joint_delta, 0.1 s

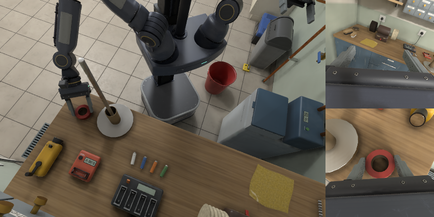R joints -43 -39 -110 108 13 23 87, 235 -613 902, 70 -12 -71, -17 -99 1, 65. L joints 34 -32 -13 132 67 70 78, 318 264 1211, 84 -53 -15, -50 -85 18, 110. Torso joints 516. Camera 625 -445 1625, -34 21 -92, 40 91 6

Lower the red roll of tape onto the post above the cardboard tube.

R528534530500517526512495
